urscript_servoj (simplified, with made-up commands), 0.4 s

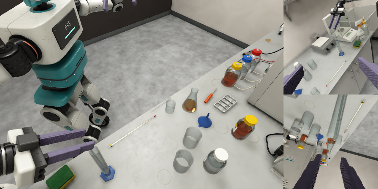R joints 91 116 -81 104 -40 69 111, 372 -453 316, 59 59 -55, -75 65 -10, 45. L joints 63 54 -15 119 -57 81 -28, 359 112 466, 12 -89 -43, -97 -2 -23, 128. Torso joints 360. Camera 573 -636 747, -11 65 -75, 99 14 -2
right: servoj([1.5947, 2.0186, -1.4139, 1.8214, -0.6944, 1.1994, 1.9460])
right: rq_move(166)
left: servoj([1.0979, 0.9403, -0.2675, 2.0775, -0.9988, 1.4064, -0.4877])
left: rq_move(0)
set_torso([0.360])

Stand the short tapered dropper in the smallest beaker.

right: servoj([1.6326, 1.9212, -1.3997, 1.8500, -0.7503, 1.2247, 1.7945])
left: servoj([1.1034, 0.9393, -0.2684, 2.0748, -0.9975, 1.4085, -0.4856])
set_torso([0.359])
